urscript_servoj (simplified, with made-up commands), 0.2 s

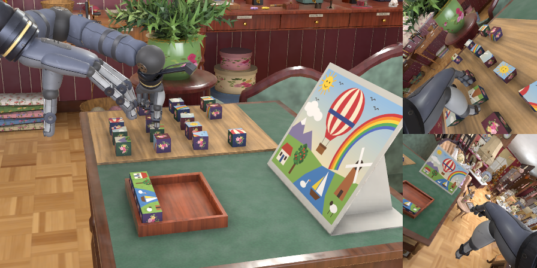R joints 76 60 -39 134 74 -91 47, 443 -195 313, 20 6 -98, 93 32 21, 96, tips 15 -12 123, 21 106 124, 4 106 125, -13 107 122, -28 104 102. L joints 79 79 -91 108 56 -104 129, 422 517 68, 0 0 -100, 18 -98 0, 56, tips 15 -11 125, 24 -82 126, 6 -82 125, -10 -40 66, -21 -39 60. Torso joints 597. Camera 670 -951 578, -8 93 -35, 100 9 2
right: servoj([1.3343, 1.0479, -0.6814, 2.3474, 1.2944, -1.5968, 0.8189])
right: rq_move(0)
right: set_thumb([0.015, -0.012, 0.123])
right: set_index([0.021, 0.106, 0.124])
right: set_middle([0.004, 0.106, 0.125])
right: set_ring([-0.013, 0.107, 0.122])
right: set_little([-0.028, 0.104, 0.102])
left: servoj([1.3753, 1.3744, -1.5826, 1.8799, 0.9798, -1.8094, 2.2504])
left: rq_move(105)
left: set_thumb([0.015, -0.011, 0.125])
left: set_index([0.024, -0.082, 0.126])
left: set_middle([0.006, -0.082, 0.125])
left: set_ring([-0.010, -0.040, 0.066])
left: set_little([-0.021, -0.039, 0.060])
set_torso([0.597])

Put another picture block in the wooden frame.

left: servoj([1.3533, 1.3672, -1.5913, 1.8713, 0.9695, -1.7859, 2.2657])
left: rq_move(126)
left: set_thumb([0.015, -0.015, 0.125])
left: set_index([0.024, -0.077, 0.126])
left: set_middle([0.006, -0.077, 0.125])
left: set_little([-0.021, -0.039, 0.059])
